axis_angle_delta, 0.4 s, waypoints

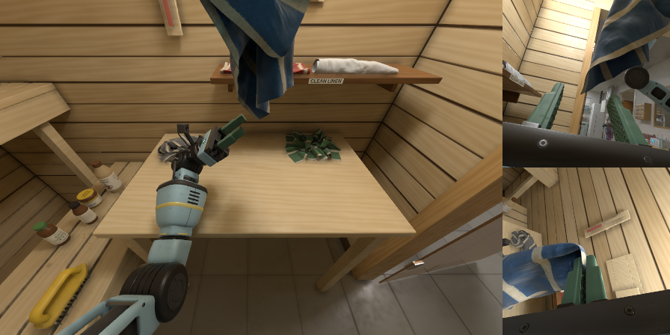R 512 -46 1464, 68 67 -30, 40 0 91, 3. L 600 28 1058, 0 -79 62, -100 0 0, 57. Base. Head 0 42. Camera 216 0 1262, 74 0 -67, 0 -100 0

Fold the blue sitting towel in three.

right position: 0.0 0.0 0.0; rotation: 0.09 0.99 0.05 0.3; gripper: 0.0
left position: -0.1 -1.0 0.8
base: 0.0 0.0 0.0
head: -0.1 0.0
